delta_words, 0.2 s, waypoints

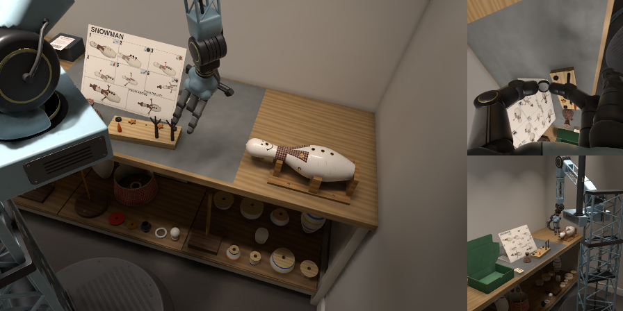R -39 750 977, -5 94 33, -50 26 -83, 17, tips 0 -24 158, 30 110 168, 0 17 160, -30 110 168. Base. Camera 961, 7 71 70, 100 -10 0

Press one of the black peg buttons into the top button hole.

R right 53 up 10 near 18 tipaway 6 cw 1 tipleft 1 close 15t500502499i500501500m500497499r500501500 B500500500
